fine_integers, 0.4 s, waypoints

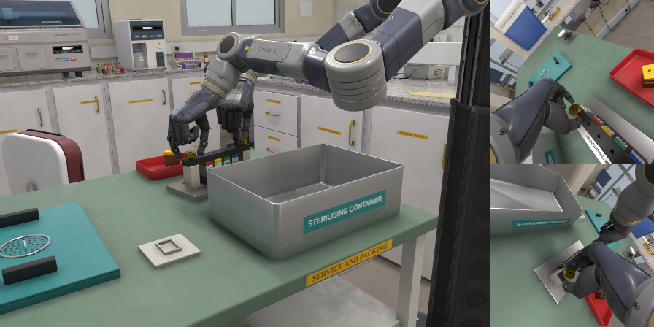R 504 66 97, 1 0 -100, 35 94 0, 20, tips 15 22 124, 15 72 126, 6 43 74, -10 40 66, -21 39 60. L 616 179 98, 0 -1 -100, -91 -41 0, 20, tips 15 -23 124, 15 -72 126, 6 -44 74, -10 -40 66, -21 -39 59. Base. Camera 464 1079 347, 3 -95 -30, -100 -2 -3
50411,6587,9703,5601,30837,-49,2017,1457,2236,12426,1501,7190,12561,635,4317,7403,-1011,4017,6591,-2134,3870,5954,61561,17936,9796,26367,-17026,120,2009,1479,-2266,12407,1490,-7189,12566,637,-4361,7403,-1022,-4040,6557,-2127,-3880,5938,0,0,0

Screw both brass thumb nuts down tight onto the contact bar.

50479,6613,9695,2848,31265,-12,2048,1469,2264,12430,1491,7163,12558,620,4350,7341,-1016,4006,6585,-2101,3876,5964,61517,18052,9655,27732,-14650,-86,2023,1491,-2271,12409,1478,-7113,12562,627,-4393,7376,-1029,-4024,6546,-2090,-3887,5947,-8,-5,3
